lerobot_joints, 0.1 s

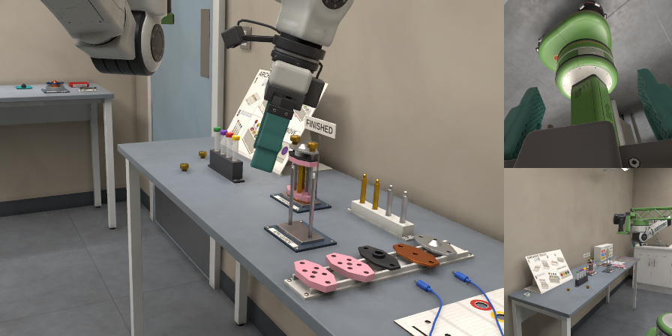R joints 124 112 -83 132 119 -94 33, 448 -334 1101, -25 11 -96, -44 -90 1, 94. Torso joints 426. Base. Camera 144 -970 1277, 39 88 -27, 92 -40 3
{"j1.pos": 124.3, "j2.pos": 111.5, "j3.pos": -83.2, "j4.pos": 132.5, "j5.pos": 118.8, "j6.pos": -93.8, "j7.pos": 33.4, "grip.pos": 100, "t1.pos": 426.3, "forward.pos": 0.0, "left.pos": 0.0, "turn_left.pos": 0.0}

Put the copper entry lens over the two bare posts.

{"j1.pos": 115.6, "j2.pos": 109.8, "j3.pos": -83.7, "j4.pos": 130.7, "j5.pos": 123.7, "j6.pos": -95.2, "j7.pos": 47.3, "grip.pos": 100, "t1.pos": 426.9, "forward.pos": 0.0, "left.pos": 0.0, "turn_left.pos": 0.0}
